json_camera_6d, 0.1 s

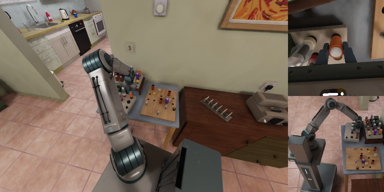R -117 -26 933, 0 68 73, 94 26 -24, 31. Base. Head -67 47. Camera 772, 0 -68 -73
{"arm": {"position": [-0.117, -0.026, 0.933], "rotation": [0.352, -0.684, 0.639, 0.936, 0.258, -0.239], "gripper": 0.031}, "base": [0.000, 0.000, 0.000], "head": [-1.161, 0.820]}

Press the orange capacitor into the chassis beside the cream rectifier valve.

{"arm": {"position": [-0.117, -0.018, 0.943], "rotation": [0.350, -0.686, 0.638, 0.937, 0.253, -0.243], "gripper": 0.000}, "base": [0.000, 0.000, 0.000], "head": [-1.160, 0.820]}
